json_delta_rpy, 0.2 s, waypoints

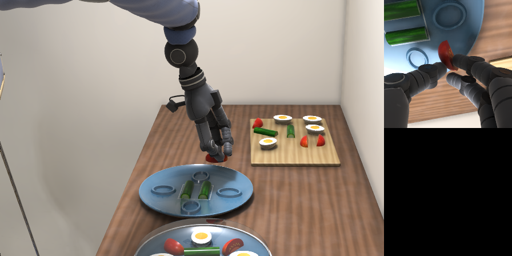R 693 -335 939, 31 -5 -95, 51 85 12, 2, tips 0 -13 176, 15 15 179, -15 8 177. Base. Camera 367 -1654 1529, 18 91 -36, 98 -21 -3

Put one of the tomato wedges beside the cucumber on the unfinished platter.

{"arm": {"position": {"x": -53.1, "y": -28.3, "z": -3.4}, "rotation": {"roll": -3.7, "pitch": 2.1, "yaw": 14.4}, "grip": 0.00, "thumb": {"thumb_x": 0.0, "thumb_y": 3.3, "thumb_z": -1.6}, "index": {"index_x": 0.0, "index_y": -6.0, "index_z": -2.0}, "middle": {"middle_x": 0.0, "middle_y": -0.3, "middle_z": 0.0}}, "base": {"forward": -0.1, "left": -0.1, "turn_left": -0.1}}
